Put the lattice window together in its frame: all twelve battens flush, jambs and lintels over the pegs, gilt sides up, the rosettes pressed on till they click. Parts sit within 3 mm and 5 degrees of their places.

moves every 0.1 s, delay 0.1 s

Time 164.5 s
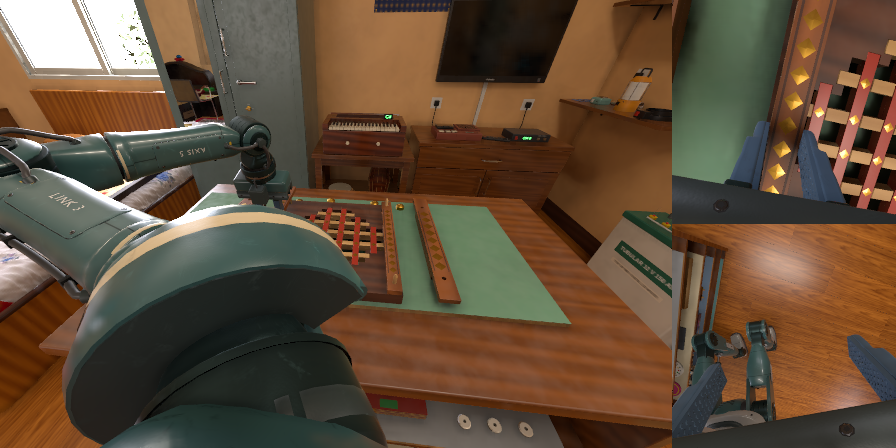C534 R606524184500600500540500408110e560490129 L462586381503598519599499489027e411530314 E566535

L500506500e500504501
L500505500e500504501
L500505500e500503501
L500505500
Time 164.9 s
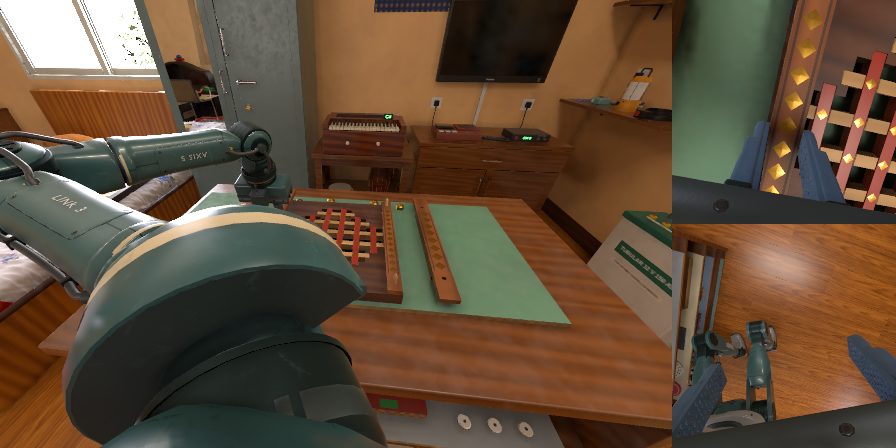C535 R606524184500600500540501408110e560490129 L462589381503598519599499489027e411531314 E566535

L500505500
L500505500
L500506500
L500506500
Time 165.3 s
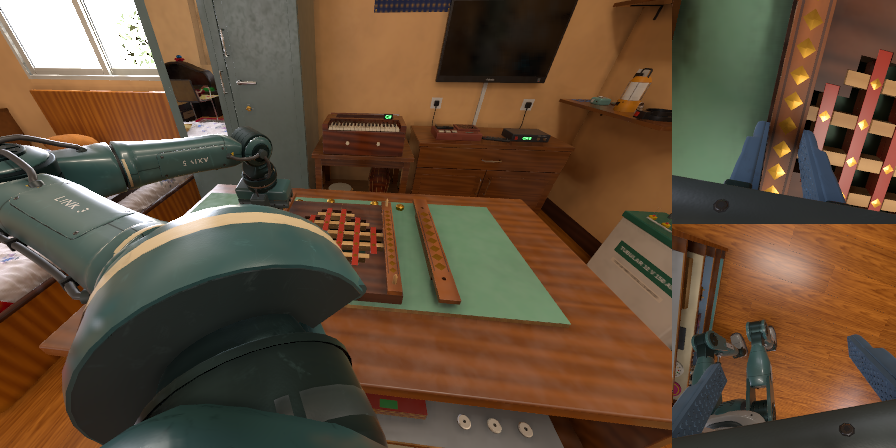C534 R606524184500600500540500408110e560490129 L462591381503598519599499489027e411532314 E566535

L500505500
L500505500
L500505500
L500505500
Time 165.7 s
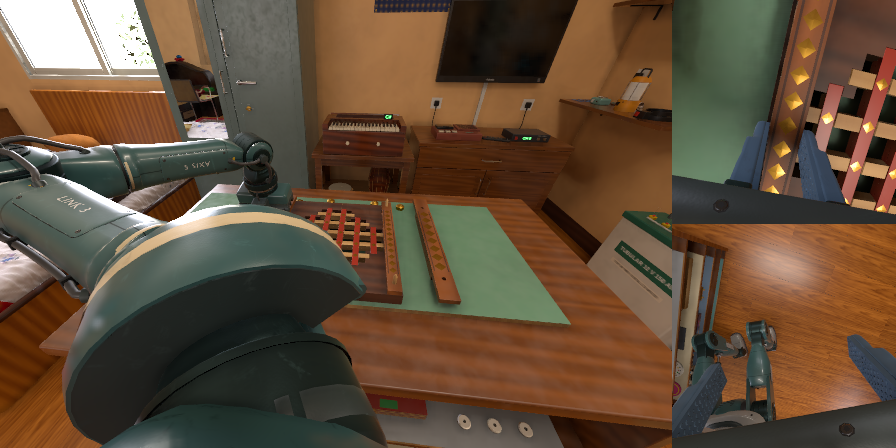C534 R606524184500600500540501408110e560490129 L462594381503598519599499489027e411532315 E566535

L500504500
hold
hold
hold
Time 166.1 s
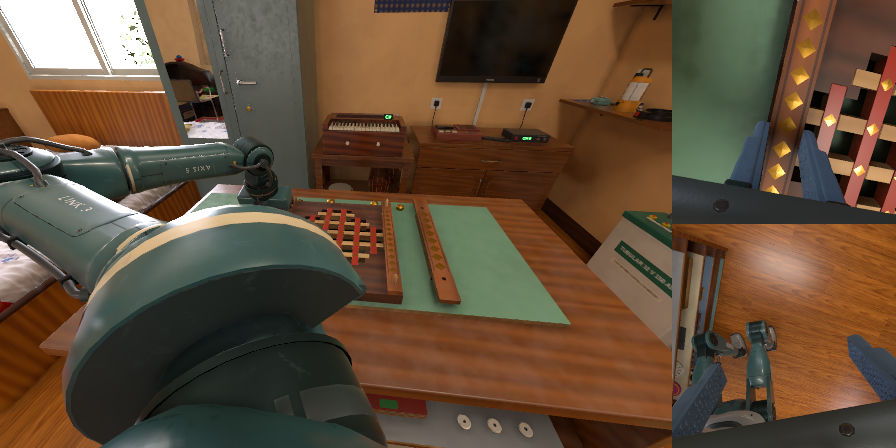C534 R606524184500600500540501408110e560490129 L462596381503598520599499489027e411532315 E566535

L500500500500500500514
L500500500500500500509
hold
hold
L500493499
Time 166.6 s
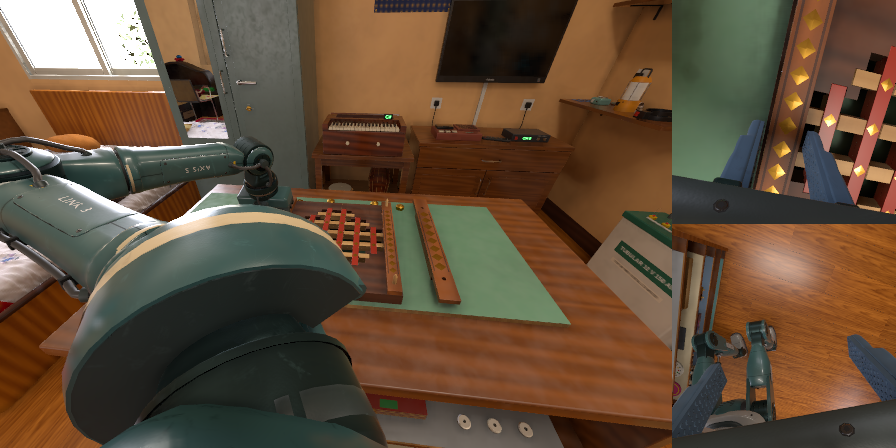C534 R606524184500600500540500408110e560490129 L462596381503598520599499489036e411532314 E566535

L500480499
L493470502498500501515e499496497
L481467506495501501500e501496500
L467474511491502501500e502497503
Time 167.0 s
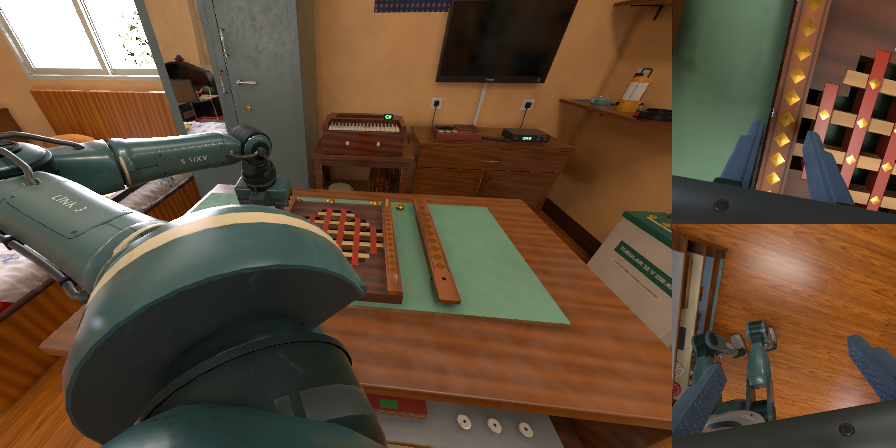C534 R606524184500600500540500408110e560490129 L461588381503598519599500489040e411531314 E566535

L454488515489504501500
L447498517487505502500
L444501517486504503500
L450508514488504503500
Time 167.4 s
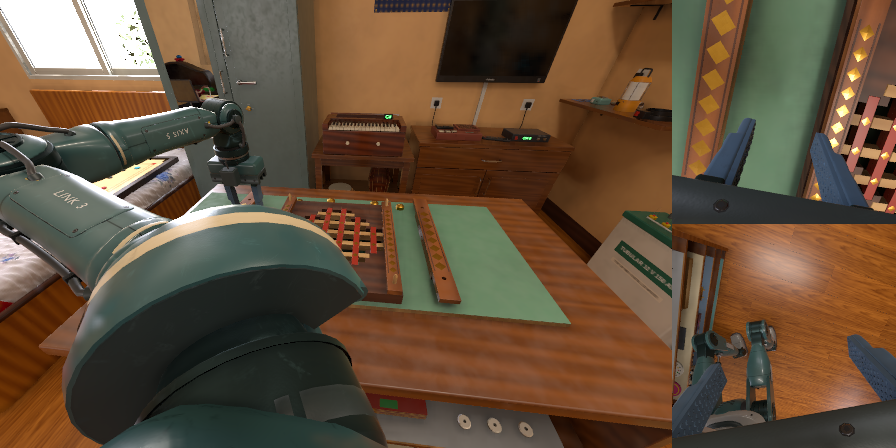C534 R606524184500600501540501408110e560490129 L444581387502600504599499484051e413529316 E566535

L459520510491503502500
L473527505494502502500e505511512
L487527502
L496520500
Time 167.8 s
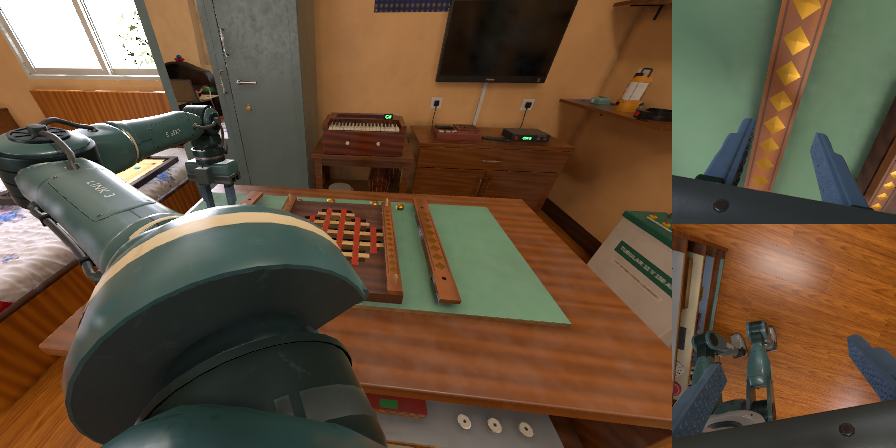C534 R606524184500600501540501408110e560490129 L427588391500599489598498480051e416531323 E566535

L499510499
hold
hold
hold
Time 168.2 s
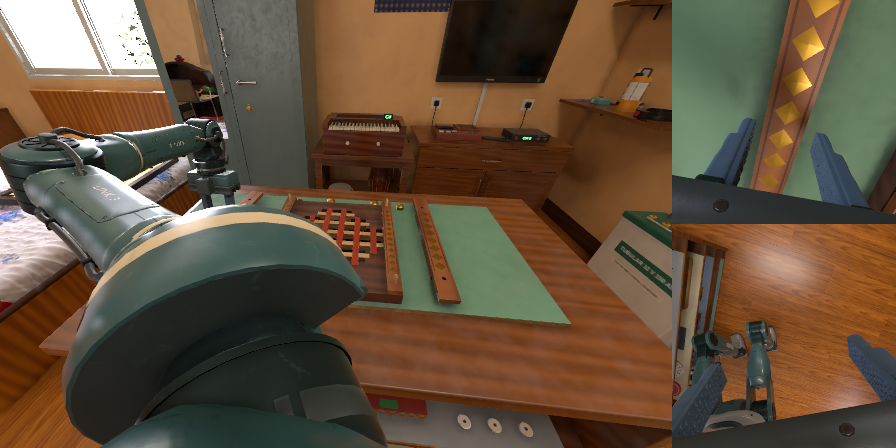C534 R606524184500600500540501408110e560490129 L426593391499599489598499479051e416532323 E566535

L500506500
L500513499
L500516498
L500514498
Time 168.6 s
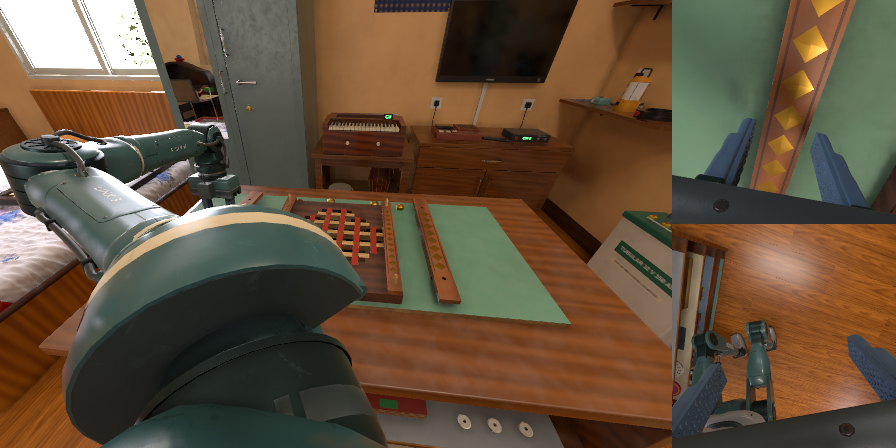C534 R606524184500600500540501408110e560490129 L426597391499599489598499479051e416533323 E566535

L500511499
L500507500
L500504500
hold
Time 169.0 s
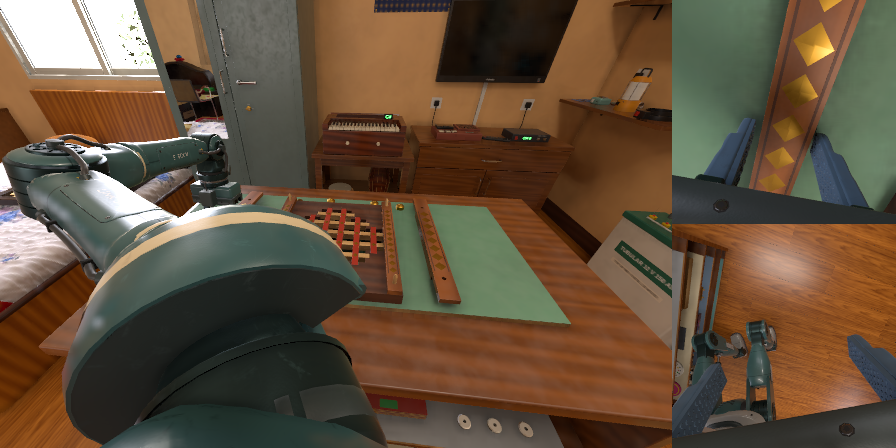C534 R606524184500600500540500408110e560490129 L426601390499599489598499480051e416534324 E566535

L500500500
L500500500500500500480
hold
hold
hold
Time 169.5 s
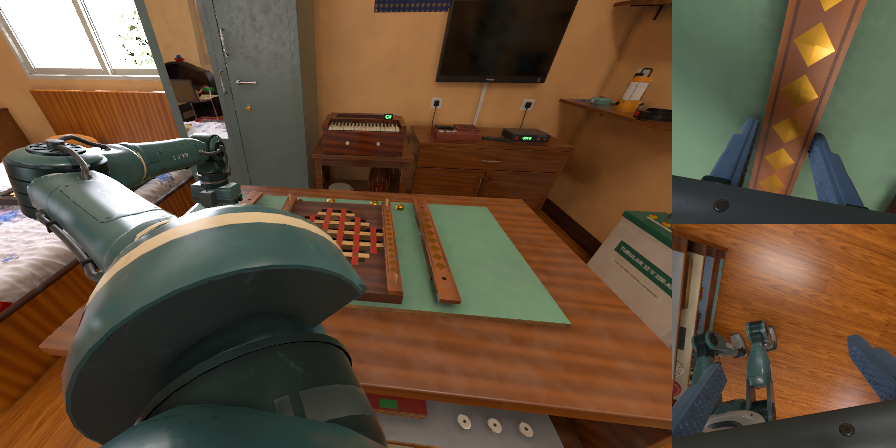C534 R606524184500600500540500408110e560490129 L426601390499599489598499479041e416534324 E566535

hold
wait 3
L500485500
L500470500e499493497
L500459499
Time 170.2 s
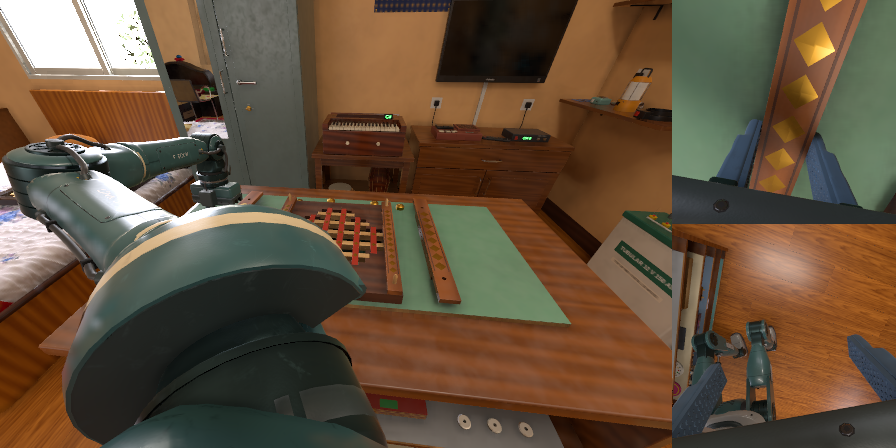C535 R606524184500600500540500408110e560490129 L426599390499599489598499479040e416533323 E566535

L503456497500502500500
L516464488500510500500
L531476477500519500500
L541488469500526500500e492496483
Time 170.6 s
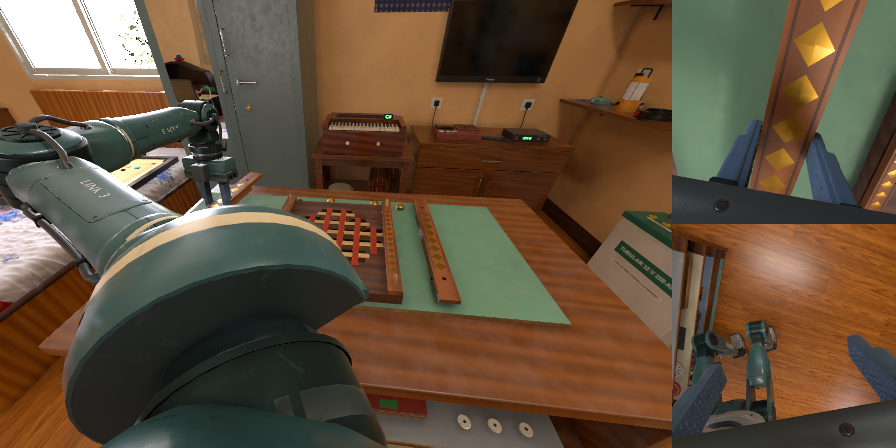C535 R606524184500600500540500408110e560490129 L428583388498599489596499473040e415528321 E566535

L546495465499529500500e493501486
L549499464499530500500e494503489
L549500464499530499500
L549500464499529499500
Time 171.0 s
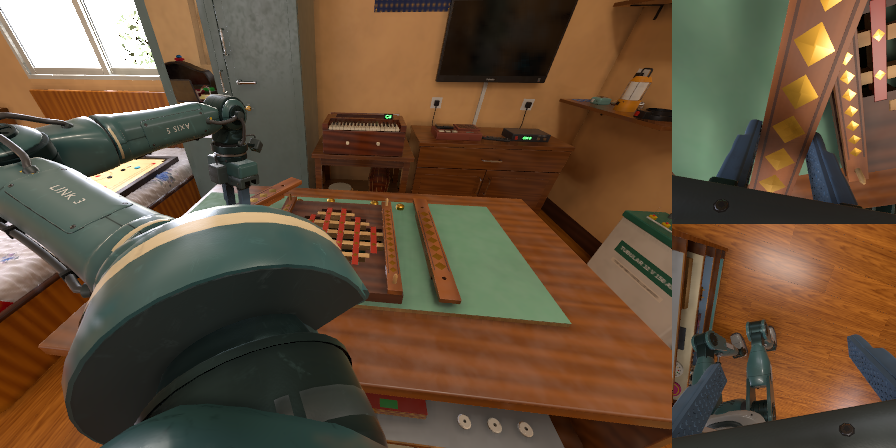C535 R606524184500600500540500408110e560490129 L446579374492599491578500438040e412527315 E566535

L549500464499529499500
L550500464500530499500e505504511
L550500465500530500500e507507518
L550500465499530500500e511506525
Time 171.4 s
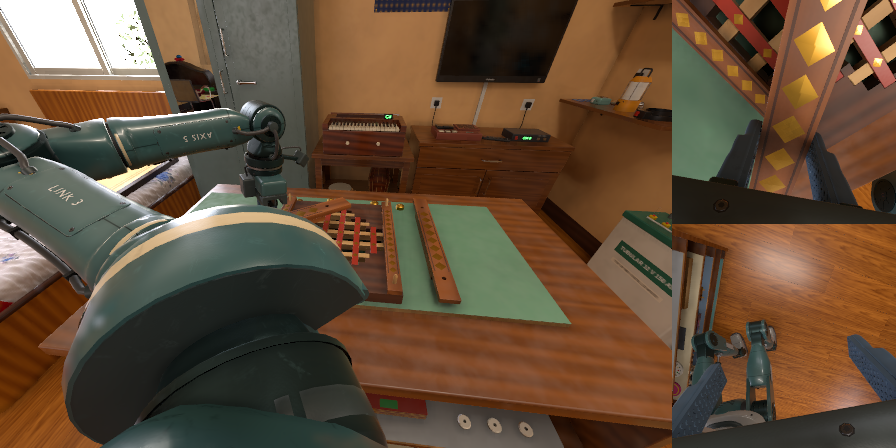C534 R606524184500600500540500408110e560490129 L466579359489599495545500411040e413527316 E566535

L548501466499529500500e517506531
L543501468499526499500
L537502473499522499500
L525509482499515499500
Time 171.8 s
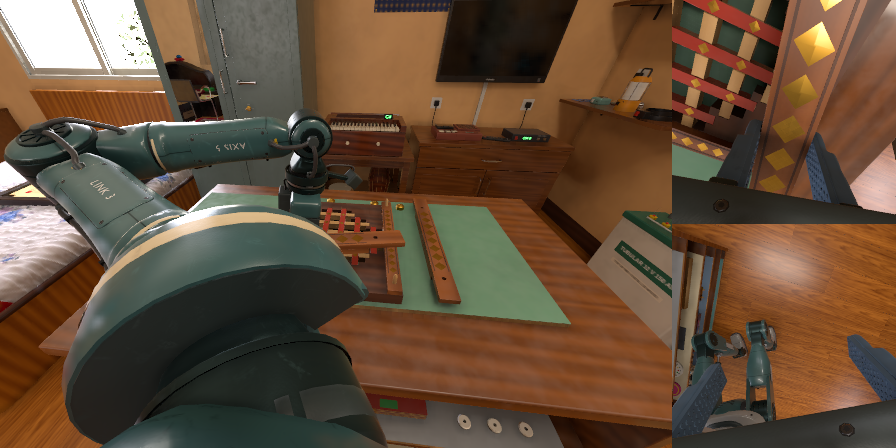C535 R606524184500600500540500408110e560490129 L485580345488599500505501400040e420530328 E566535

L514514491500508499500
L506511496500503500500
L502504498500501500500
L501500499
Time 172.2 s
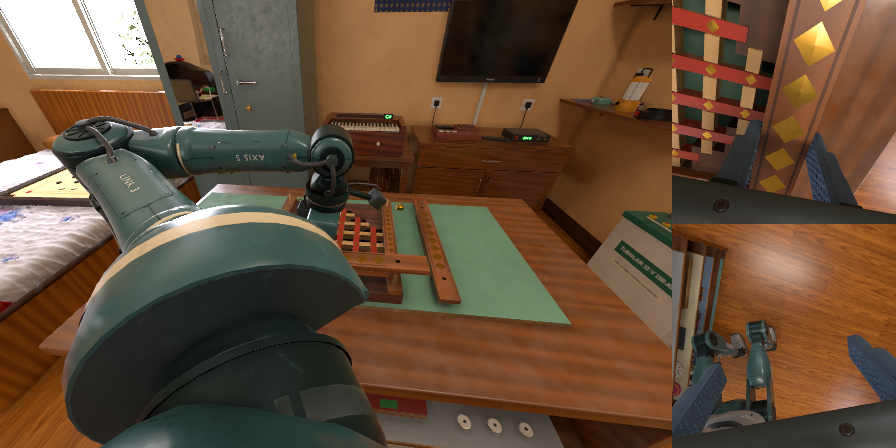C535 R606524184500600500540500408110e560490129 L493584340488599502490500400040e425531334 E566535

hold
hold
L500502500
L500504500
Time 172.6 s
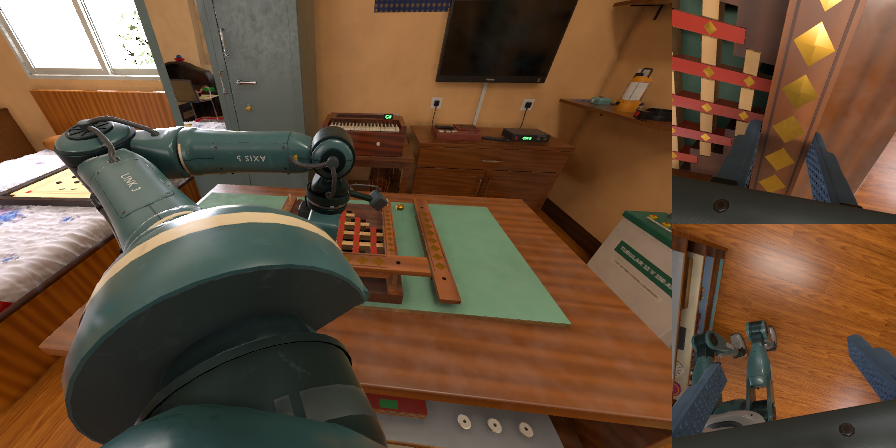C535 R606524184500600500540500408110e560490129 L493584340488599501490500401040e425531334 E566535

L499505500
L499504500
L500505500
L500505500
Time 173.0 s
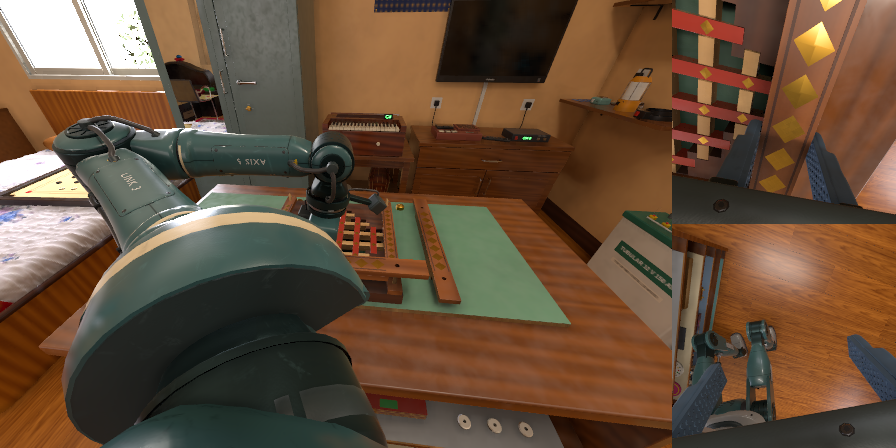C535 R606524184500600500540500408110e560490129 L492586340488599501490500401040e424530334 E566535

L500505500
L500505500
L500505500
L500505500
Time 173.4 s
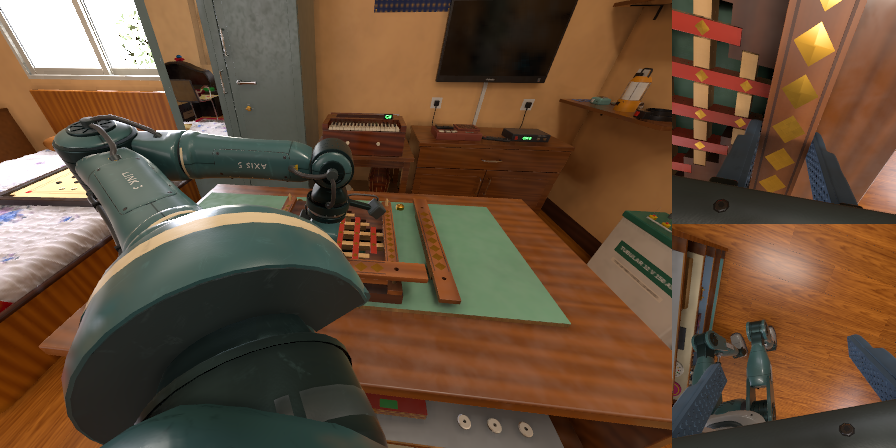C534 R606524184500600500540500408110e560490129 L493589340488599501490500401040e425530334 E566535

L500504500
L500505500
L500505499
L500505499
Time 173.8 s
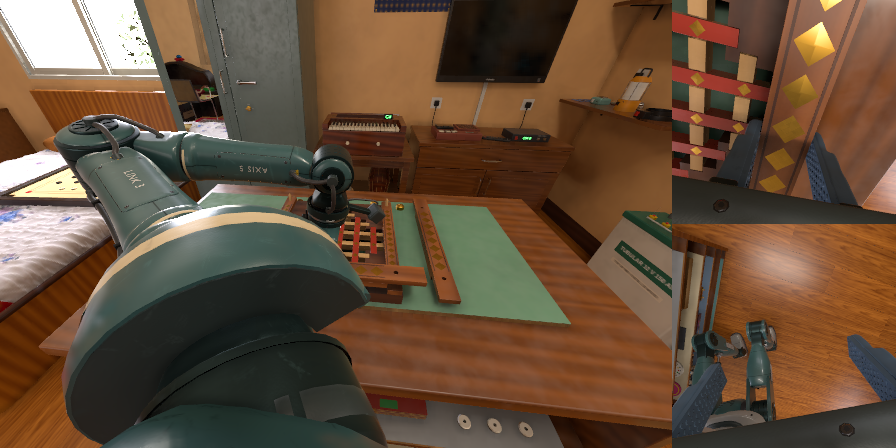C534 R606524184500600500540500408110e560490129 L493591340488599501490500401040e425530334 E566535

L500505500
L500505500
L500505500
L500504499
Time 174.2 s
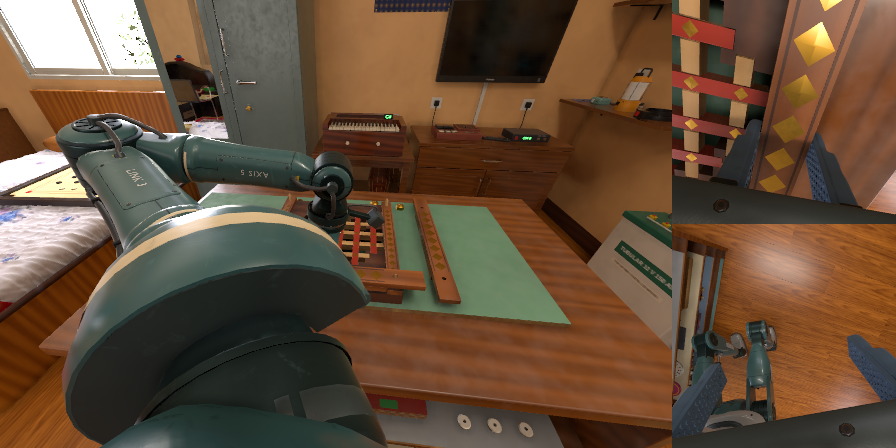C535 R606524184500600500540500408110e560490129 L493594340488599501490500401040e425529334 E566535

L500502499
hold
hold
L500501500500500500514
L500501500500500500508
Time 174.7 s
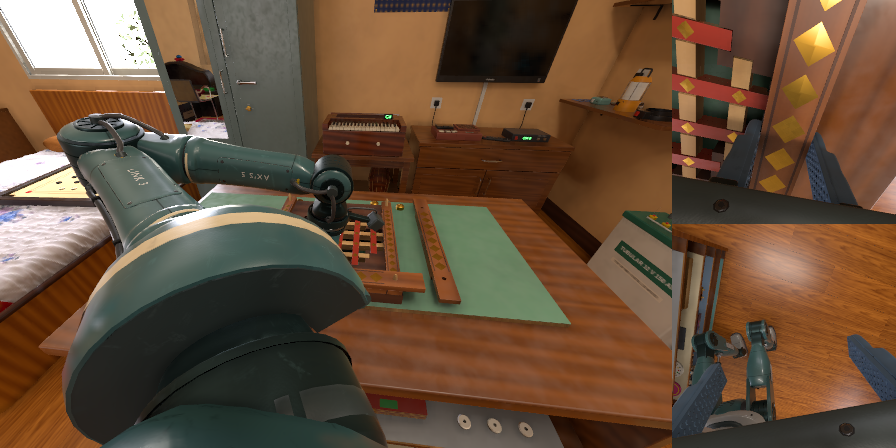C535 R606524184500600500540500408110e560490129 L493595340488599501489500401040e425529334 E566535

hold
hold
L500492500e498504499
L500478500
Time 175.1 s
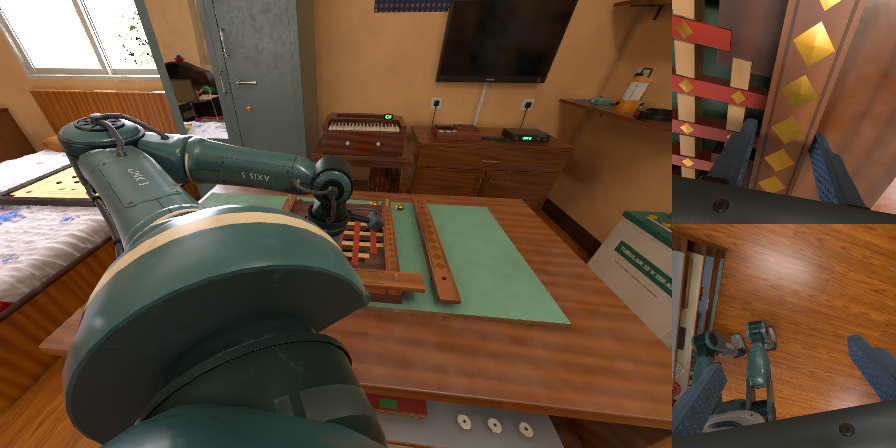C534 R606524184500600500540500408110e560490129 L493595340488599501489500401048e425529335 E566535

L507469504500505500503
L520468511500513499500
L534477519499522499500
L544489526499529499500
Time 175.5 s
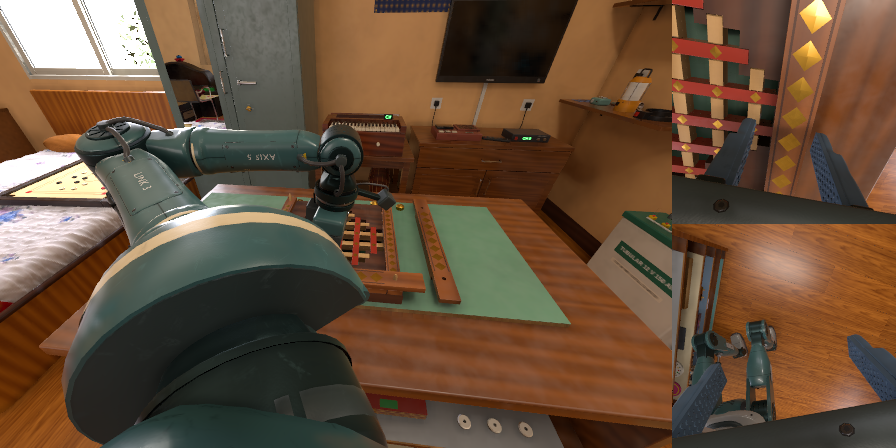C534 R606524184500600500540500408110e560490129 L498583343490599503477500403051e428532337 E566535

L550498529499534498500
L552501529499535498500
L552501529499535498500
L552501529499535498500
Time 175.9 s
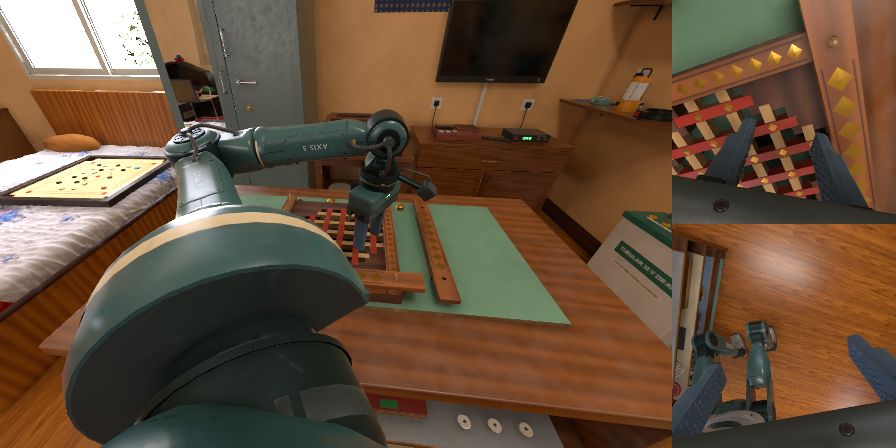C534 R606524184500600500540500408110e560490129 L519581355494600504434499425051e446538351 E566535

L552500529499535498500
L552500529499535498500
L552500529499535499500e551510510
L552501529499535499500e554506506
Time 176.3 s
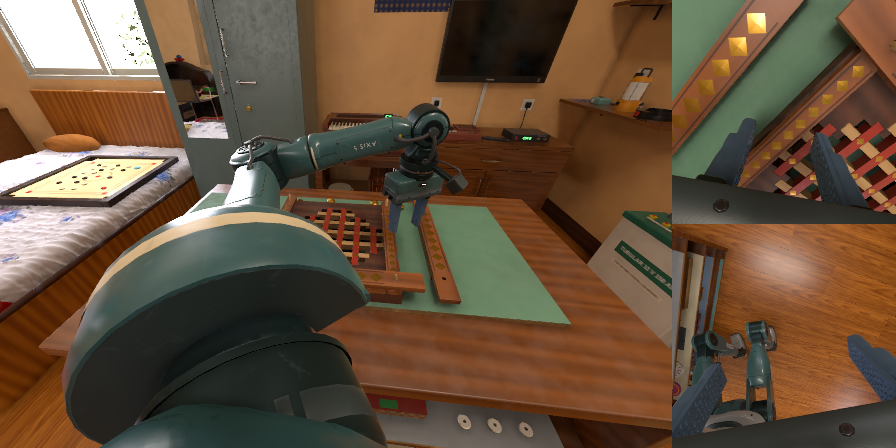C534 R606524184500600500540500408110e560490129 L540581366498600503406499466051e467545359 E566535

L547507527499532499500
L538519521499525499500
L525527514500517499500
L512528507
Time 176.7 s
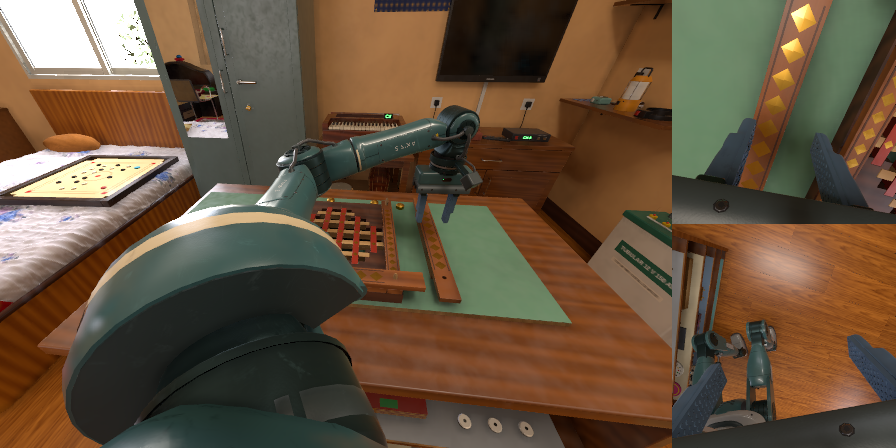C534 R606523184500600500540500408110e560490129 L559585376500600500400500507051e487547360 E566535

L503522503501503500500
L500510501
hold
hold
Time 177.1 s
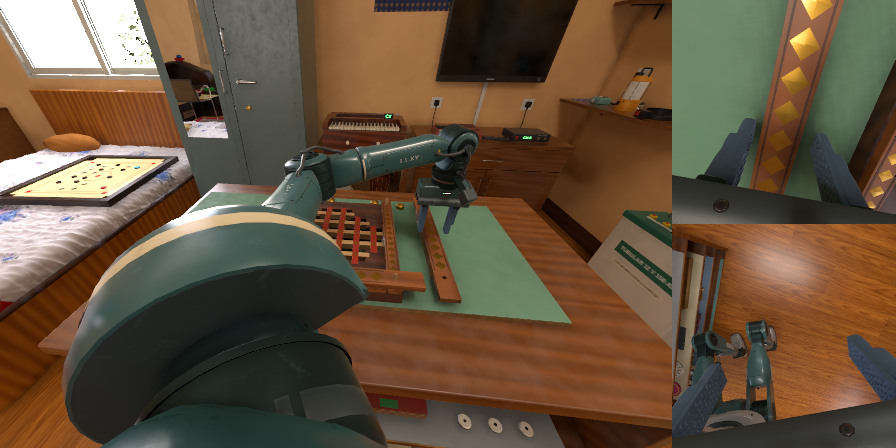C534 R606523184500600500540500408110e560490129 L560593377500600500401500512051e489550359 E566535

L500507501
L500514501
L500517501
L500515500
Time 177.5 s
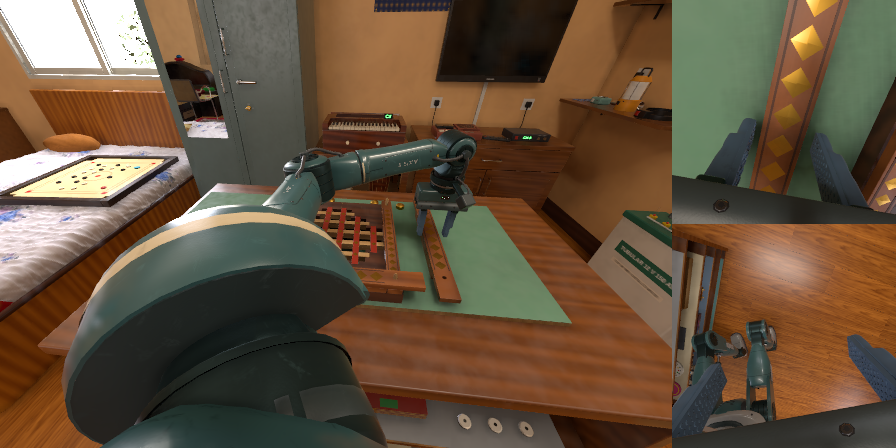C534 R606523184500600500540500408110e560490129 L561596377500600500401500512051e489550359 E566535

L500511500
L500508500
hold
hold
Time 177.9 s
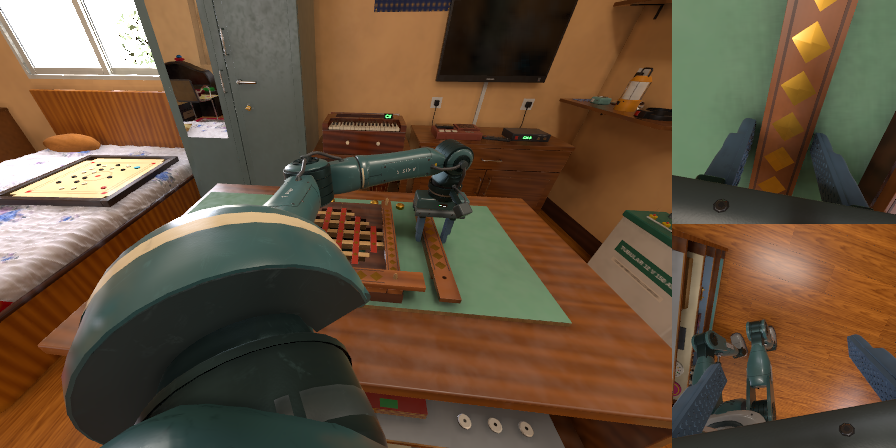C534 R606523184500600500540501408110e560490129 L561601377500600500401500512051e488552359 E566535

L500500500500500500480
hold
hold
hold
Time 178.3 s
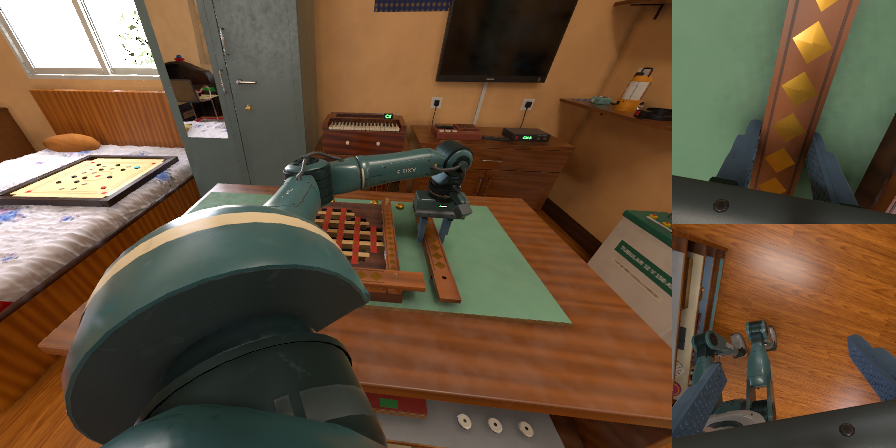C534 R606523184500600500540501408110e560490129 L561601377500600500401500512040e488552359 E566535

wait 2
L500485500
L500468500
L499454500500498500500
L495452503500495500500
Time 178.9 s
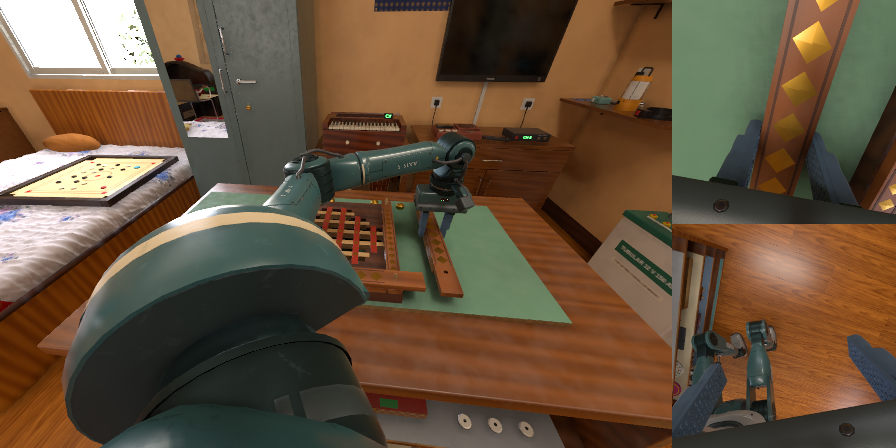C535 R606523184500600500540500408110e560490129 L560595377500600500401500512040e489550359 E566535

L481463512500485500500
L465479521500474500500
L456492527499468500500
L453497528499465500500
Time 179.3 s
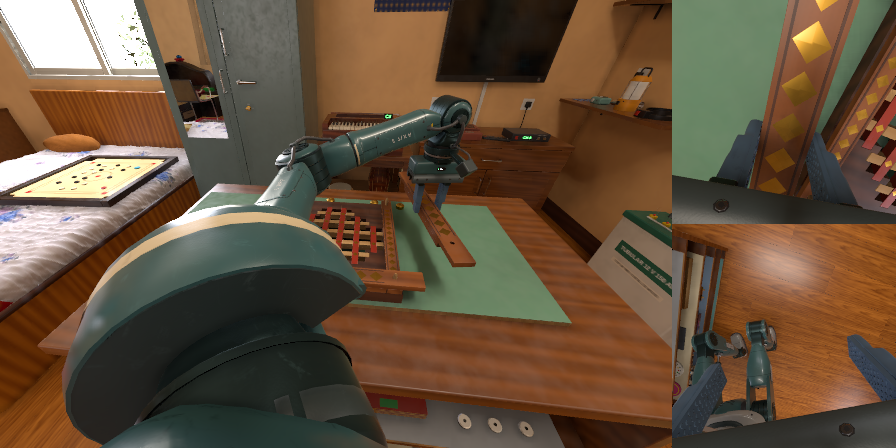C534 R606523184500600500540501408110e560490130 L553580382500600501400500490040e484546360 E566535

L453499528500464500500
L453499528501464500500
L452500529500465501500
L453499529500465501500
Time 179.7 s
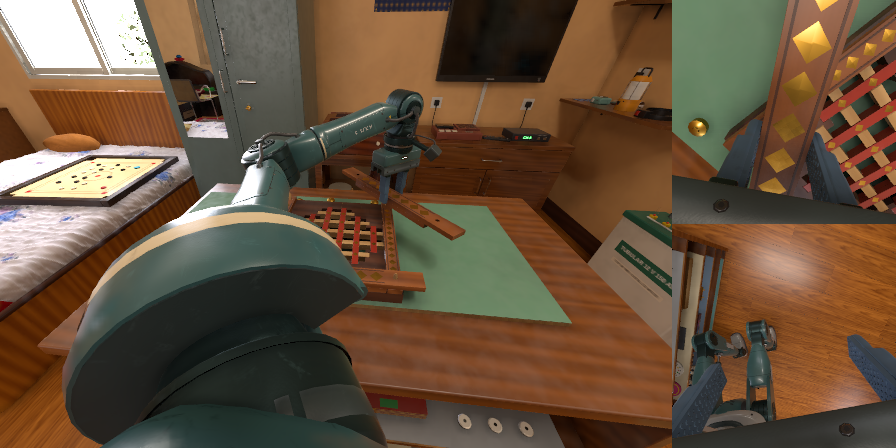C535 R606523184500600500540501408110e560490129 L533579394500600500419500442040e470544359 E566535

L453499528500464500500
L454500528501465500500
L458500526501468500500
L464501522500473500500
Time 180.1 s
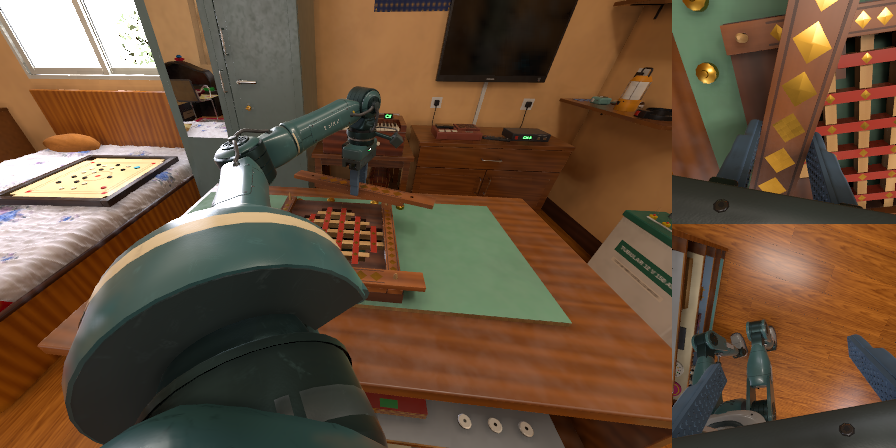C535 R606523184500600501540501408110e560490129 L513579406500600499459499409040e461542357 E566535

L475508515500482500500
L485514508500489501500
L494511503
hold
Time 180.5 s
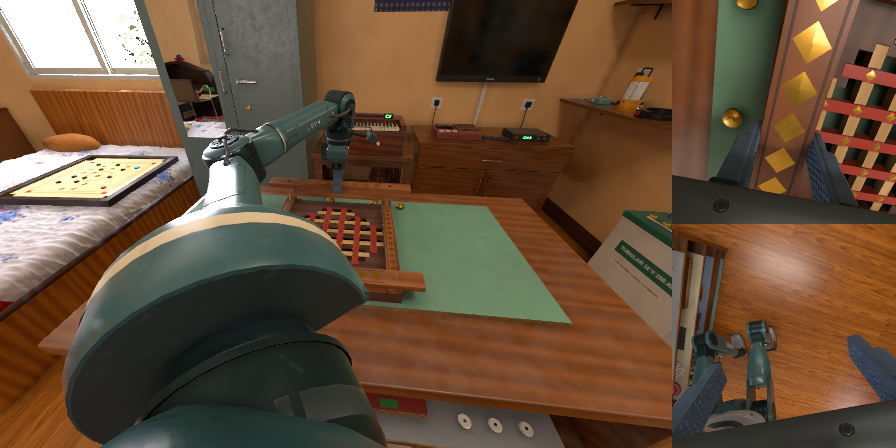C535 R606523184500600500540501408110e560490129 L502583413499600499488499401040e457541356 E566535

hold
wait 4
L500499499
hold
hold
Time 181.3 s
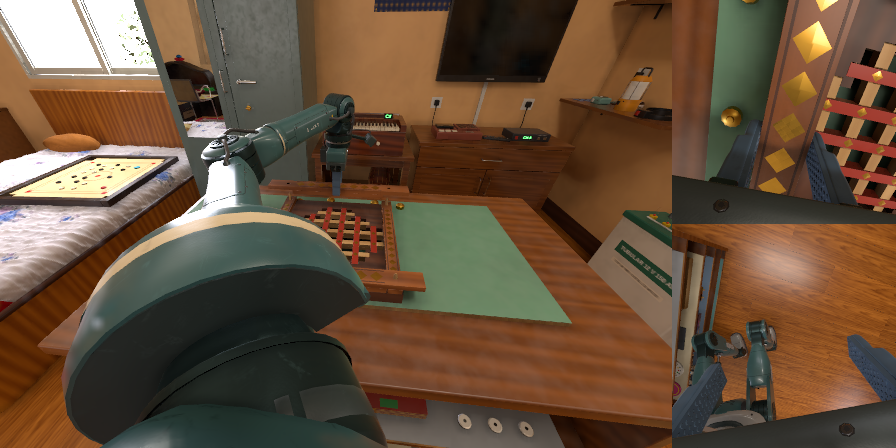C535 R606523184500600500540500408110e560490129 L502584413499600499489499401040e457541356 E566535

hold
L501500500
L501502500
L500504500
L500505500
L500505500500500499500
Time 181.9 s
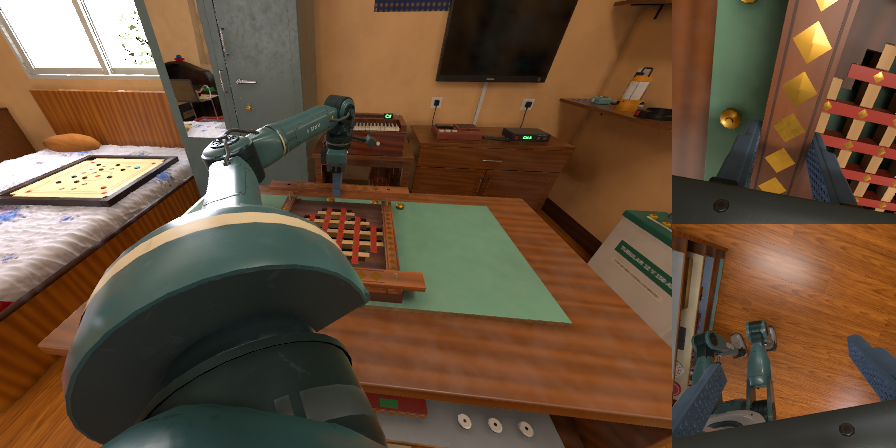C535 R606523184500600500540500408110e560490129 L502585413499600499489499401040e457542356 E566535

L500505499
L500504500
L500504500
L500505500
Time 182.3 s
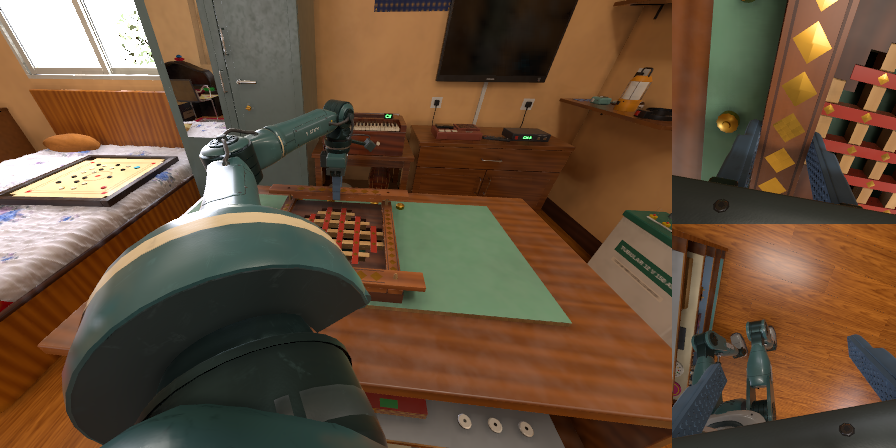C535 R606523184500600500540500408110e560490129 L502587413500600499489499401040e456542356 E566535

L500505500
L500505500
L500505500
L500505499
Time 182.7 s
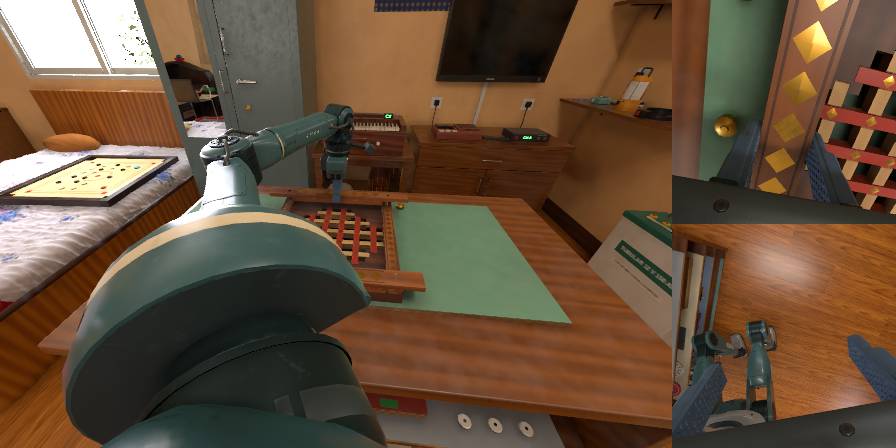C535 R606523184500600500540500408110e560490129 L502590414500600499489499401040e456542356 E566535

L500504500
L500504500
L500505500
L500505499
